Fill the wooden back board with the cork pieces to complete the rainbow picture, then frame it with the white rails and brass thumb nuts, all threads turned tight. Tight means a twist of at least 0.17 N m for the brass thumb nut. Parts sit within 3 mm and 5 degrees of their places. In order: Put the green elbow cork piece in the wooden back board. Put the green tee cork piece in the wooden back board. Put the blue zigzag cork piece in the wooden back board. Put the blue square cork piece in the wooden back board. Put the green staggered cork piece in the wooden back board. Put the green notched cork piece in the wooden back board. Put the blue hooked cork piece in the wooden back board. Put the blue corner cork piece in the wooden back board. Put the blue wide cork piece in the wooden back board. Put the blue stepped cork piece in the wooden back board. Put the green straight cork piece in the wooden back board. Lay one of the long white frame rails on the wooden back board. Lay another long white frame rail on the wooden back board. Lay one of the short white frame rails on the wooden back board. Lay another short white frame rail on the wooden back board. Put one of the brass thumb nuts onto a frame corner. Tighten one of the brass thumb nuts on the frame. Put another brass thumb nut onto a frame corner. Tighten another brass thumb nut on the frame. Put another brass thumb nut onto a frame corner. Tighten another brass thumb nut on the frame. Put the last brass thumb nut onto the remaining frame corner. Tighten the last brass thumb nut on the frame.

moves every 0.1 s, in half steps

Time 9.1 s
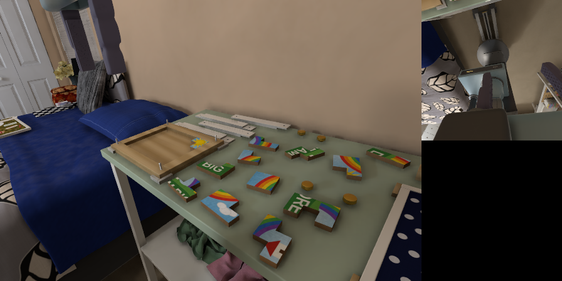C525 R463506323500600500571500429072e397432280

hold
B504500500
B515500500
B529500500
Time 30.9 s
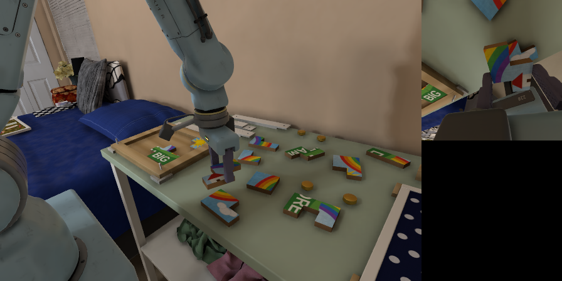C525 R495566362500600500533500406058e462444336

R445500608499560502500
R445500608500558500500
R445500608500558500500
R445500608500558500500
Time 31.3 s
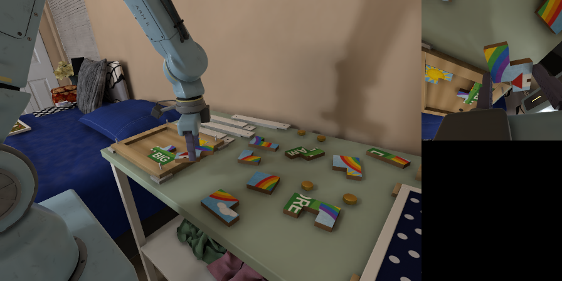C525 R484566383500600499494499400058e451446352

R446500606500558500500
R444500607502556501500
R444500607502552501500
R446500606500548500500
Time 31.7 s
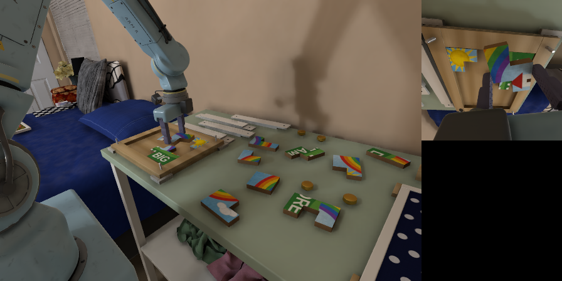C525 R470566410499600499450499414058e439452365

R451506599500540500500
R455516586502532501500
R470530562502524501500
R482542538500516500500
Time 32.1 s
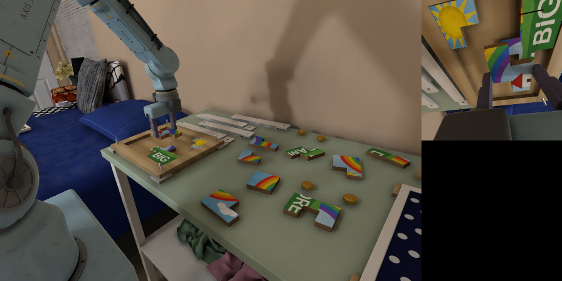C525 R461570426499600500431499427058e431460377

R494542517500508500500
R499532504
R501516498
hold
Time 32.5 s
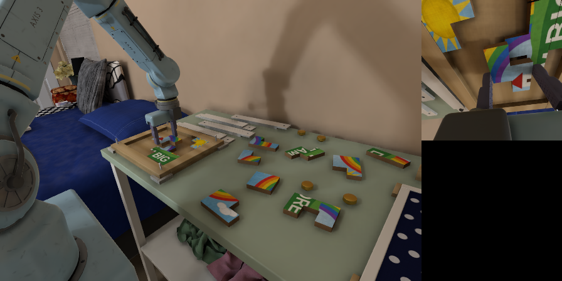C525 R461576428499600500430499429058e431464381

R500500500
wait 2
R502502501
R505506504501500498500
R503510503
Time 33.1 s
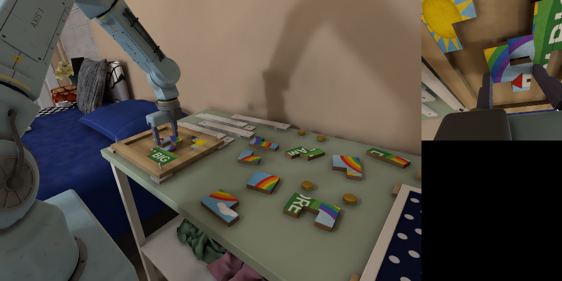C525 R461577428500600500430500429058e431465382

R499510502
R500510500
R501510498
R501506498
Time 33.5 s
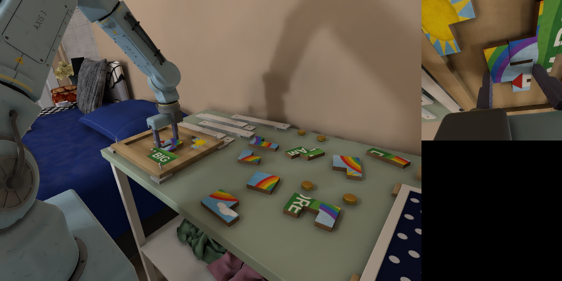C525 R461579428500600500430500429058e431466383

hold
hold
R500500500500500500508
hold
R500500500500500500510
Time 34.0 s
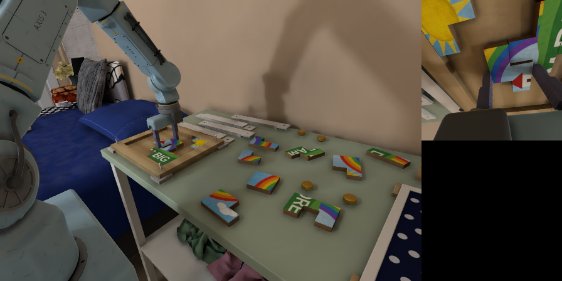C525 R461579428500600500430500429059e431466383

hold
hold
R500498500
R500490500
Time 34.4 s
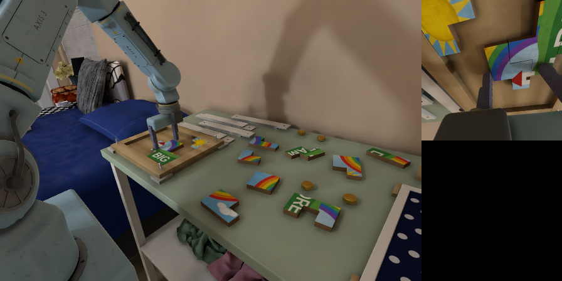C525 R461579428500600500430500429068e431466383

R500474500500498500500
R507458492500492500500
R521448476500480500497
R541452455500466500497
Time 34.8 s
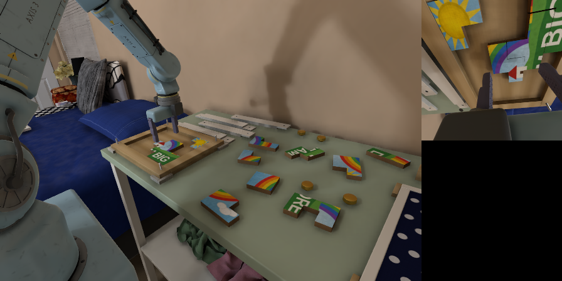C525 R464571425500600500436500424067e432461378

R561466434500450500500
R574480420500436500500
R581490414500426500500
R582498412500420500500
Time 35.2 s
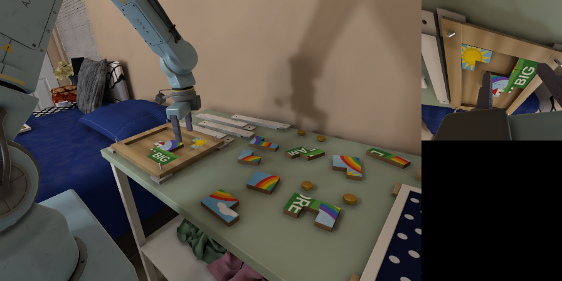C525 R479566409500600500477500403065e446453366

R579500413498418499500
R578500415498416499500
R579500413500418500500
R582502412500420500500
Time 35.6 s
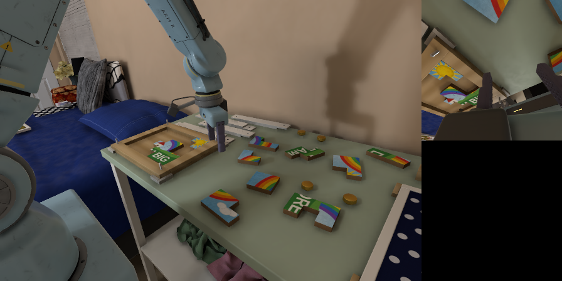C525 R497566390500600500539500408065e461451352

R578506417500428500500
R570514427500438500500
R558524436500452500500
R544532452500466500500
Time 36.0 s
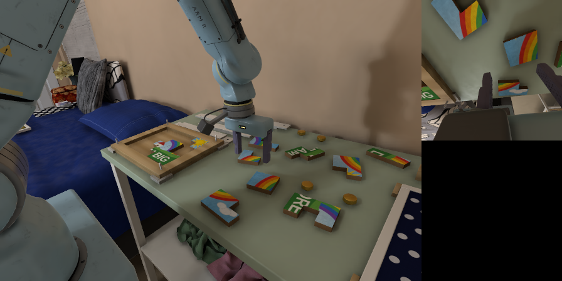C525 R511568375500600501574501433065e475452341

R524536472500478500500
R513530488501486498500
R503516497
R500504500
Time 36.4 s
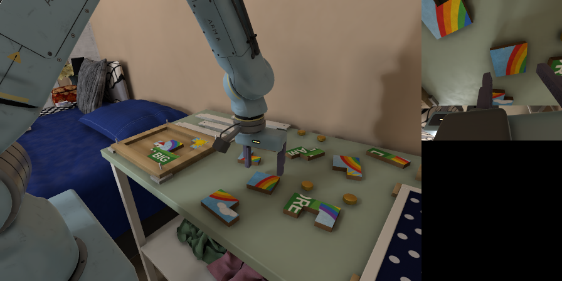C525 R517575370500600501584501445065e480456339

hold
hold
R500510500
R500522500
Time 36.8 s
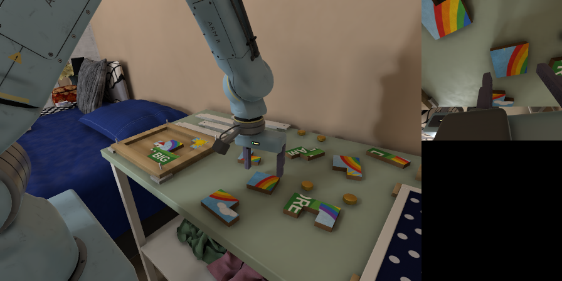C525 R516576370500600501584500445065e481456340

R500528500
R500526500498500499500
R501524498
R500518500500500500500
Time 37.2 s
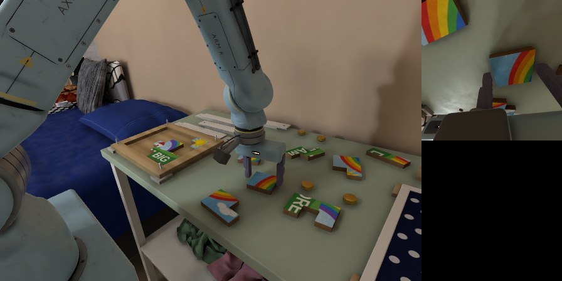C525 R516582370500600500584500445065e483460343

R500510500
R500504500500500500487
hold
R503500499
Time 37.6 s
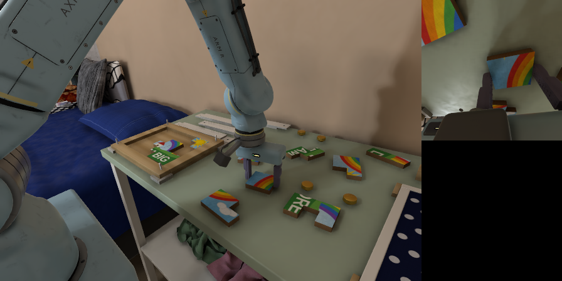C525 R516583370500600500584500445058e484461343

hold
hold
R500500500500500500492
hold
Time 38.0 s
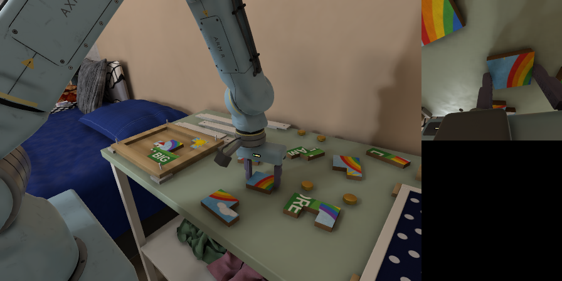C525 R517583369500600500584500445058e484461343

hold
hold
R499482502500502500500
R497460503500506500500
R487440519500518500500
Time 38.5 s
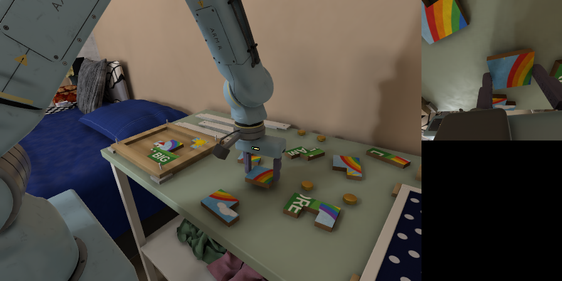C525 R516577370500600500581500442058e482458342

R475434540500534500500
R457444570500550500500
R442462592500566500500
R433480606500578500500
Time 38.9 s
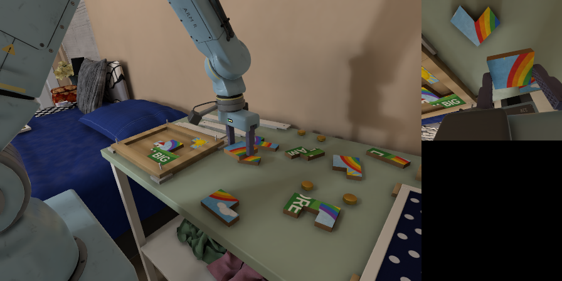C525 R508567384501600500556500417058e468452348

R432492610500586500500
R433498608500588500500
R433500608500590500500
R433500608502586501500
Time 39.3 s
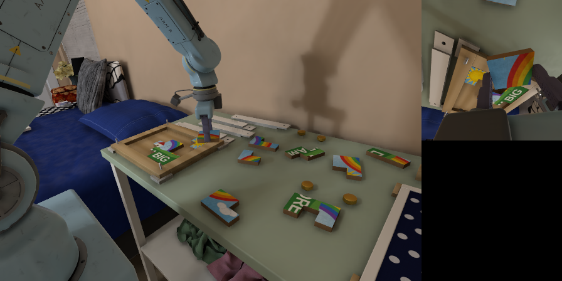C525 R492566407500600499493499400058e453456365

R433500608502582501500
R435506602500574500500
R442514594500562500500
R459528568502546501500
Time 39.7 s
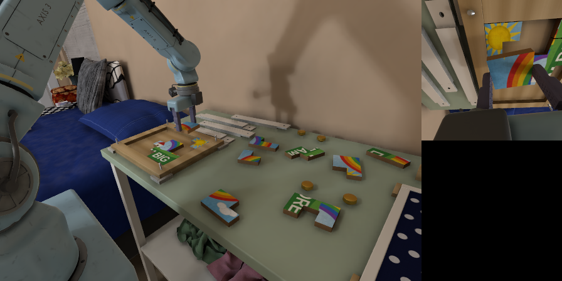C525 R476568432500600499438500421058e439464379

R474542544502532501500
R488544521500516500500
R496536505500506500500
R501518498
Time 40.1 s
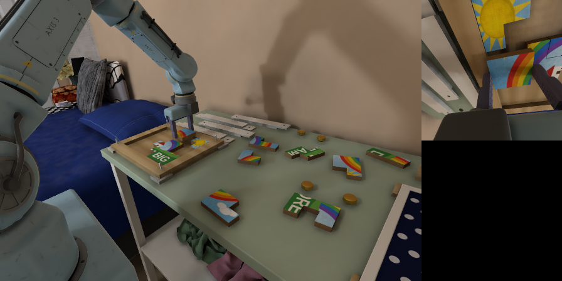C525 R474576436500600500429500429058e437471386

hold
hold
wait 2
R500502500
R502504501
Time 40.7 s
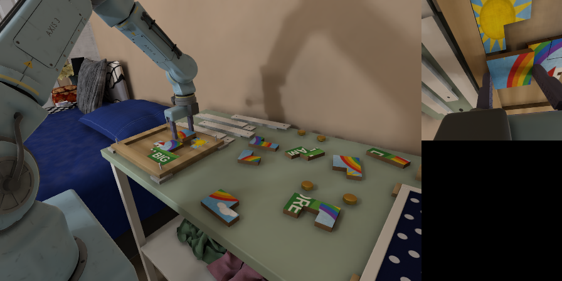C525 R474577436500600500429500429058e437471386

R502506501
R502508501
R500510500
R500512500
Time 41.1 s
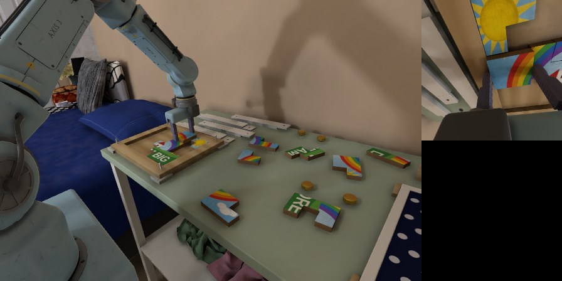C525 R474578436500600500429500429058e438472387

R502510501
R502506501
hold
R500500500
hold
R500500500500500500508
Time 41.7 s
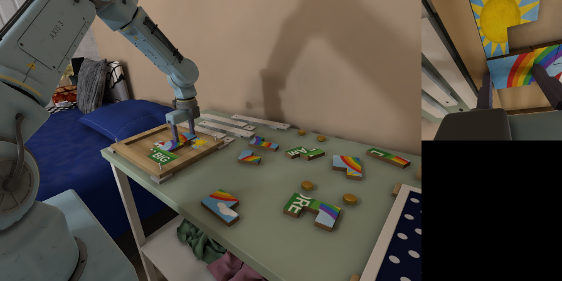C525 R475580436500600500429500429058e438473388

hold
R500500500500500500510
hold
hold
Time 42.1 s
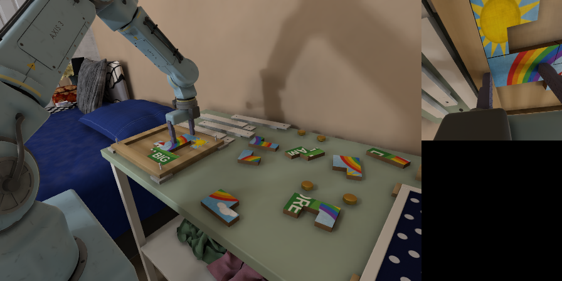C525 R475580436500600500429500429068e438473388

R500498500
R500494500
R500476500500498500500
R505460498500496500500
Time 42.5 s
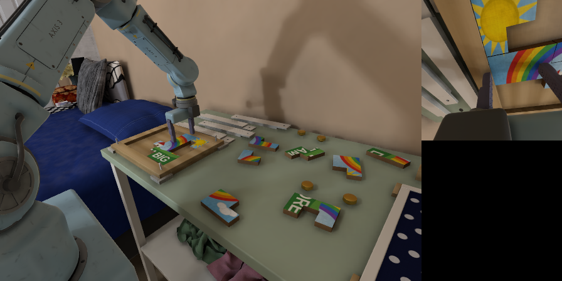C525 R475577436500600500430500429068e438472387

R527450488500488500500
R555448477500480500500
R585460464500468500500
R604476456500460500500
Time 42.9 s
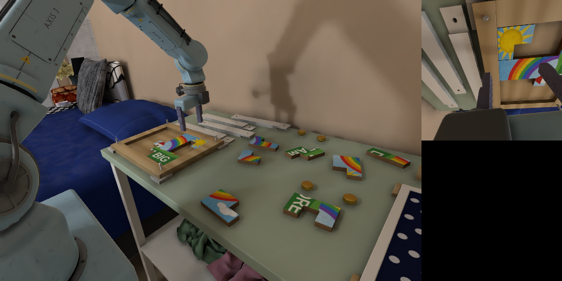C525 R483567432500600500438500421068e444466380

R616492452500454500500
R617496450500448500500
R615500451500446500500
R616500452500444500500
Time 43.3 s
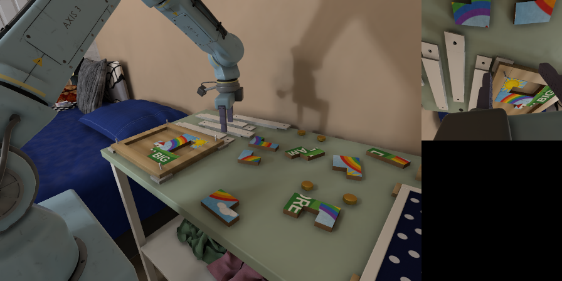C525 R508565422500600500471500404068e463467373

R616502452500444500500
R616502452500446500500
R614506453500450500500
R606510457501456498500
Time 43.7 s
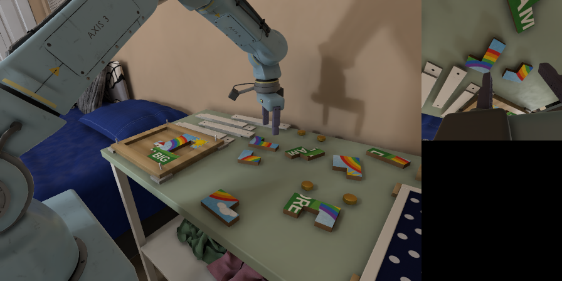C525 R537566410499600500517500401068e482474366

R592520462501466498500
R573530468500474500500
R545538482500482500500
R524538491501490498500
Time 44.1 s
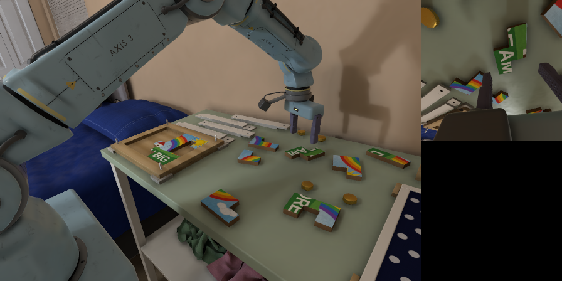C525 R554572403500600500537500407068e493484361

R509522499501496498500
R503506499
R500500500500500500500
hold
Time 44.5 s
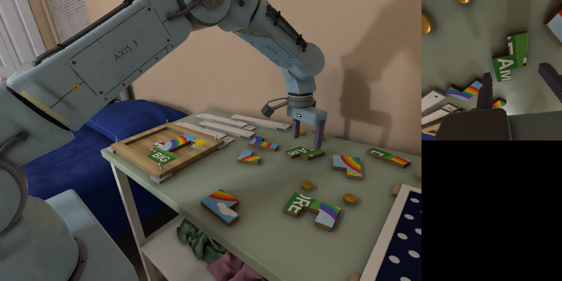C525 R555575403500600500539500408068e495486361

R500500500
hold
hold
R500510500
R498522499
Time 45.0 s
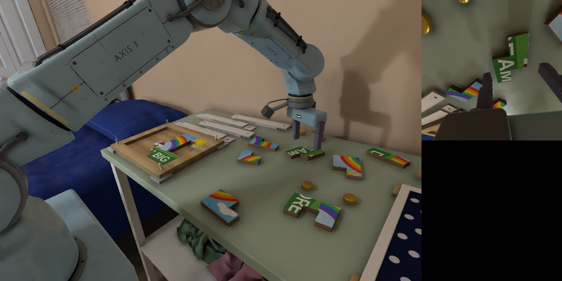C525 R555576403500600500539500408068e495486361

R498528499
R498526499
R501522498
R500518500
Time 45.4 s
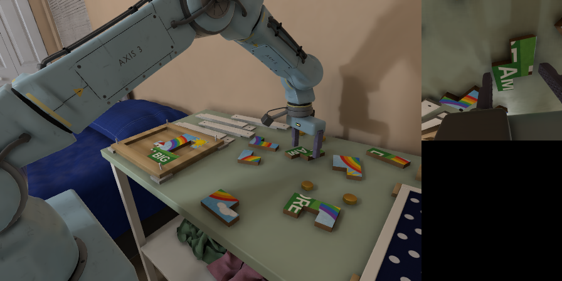C525 R554582402500600500539500408068e496489362

R500510500
R500504500500500500485
R501502498
hold
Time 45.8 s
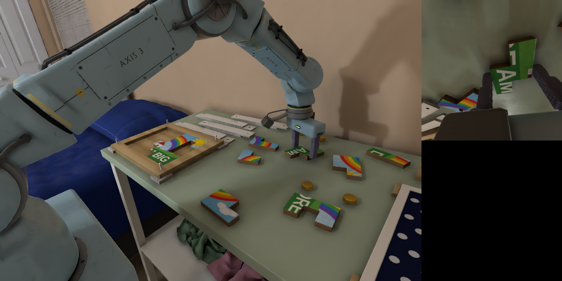C525 R554583402500600500539500408059e496490362

hold
hold
R501500498500500500492
hold
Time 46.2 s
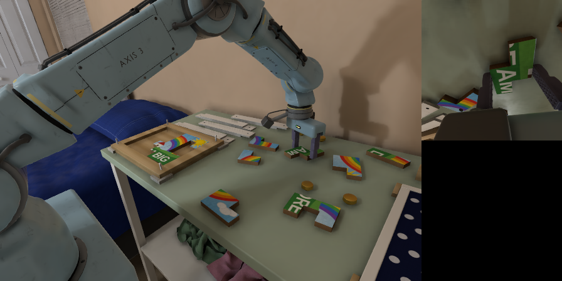C525 R555583402500600500539500408058e496490362

R500500500
hold
R500498500
R500482500
R496462501500496500500
R478444501500486500500
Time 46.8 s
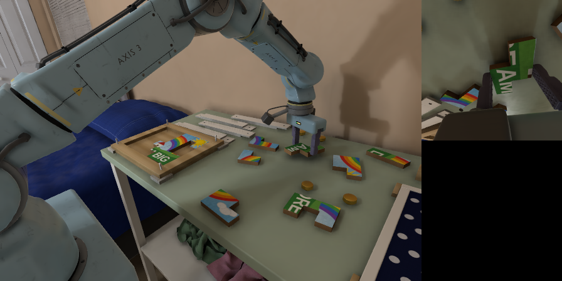C525 R555580402500600500539500408058e495487362

R456434504500478500500
R423442507500466500500
R393460509500456500500
R375478512500448500500
